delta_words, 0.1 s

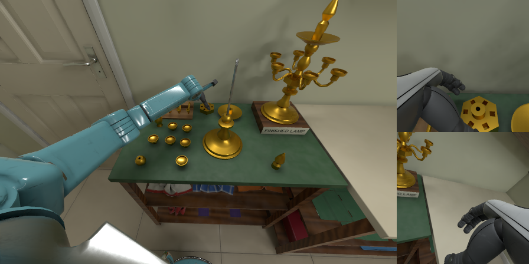R 452 194 100, -9 99 10, 76 0 65, 52, tips 15 13 124, 24 80 125, 6 80 125. L 25 433 625, 45 87 22, 45 0 -89, 88, tips 15 5 124, 24 -98 126, 7 -98 125. Base. Camera 489, 0 72 69, 100 0 0

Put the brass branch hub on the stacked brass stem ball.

R right 0 close 1t500500500i500500500m500500500 L right 10 down 20 away 5 tipaway 0 close 1t500498500i500501500m500501500 B500500500
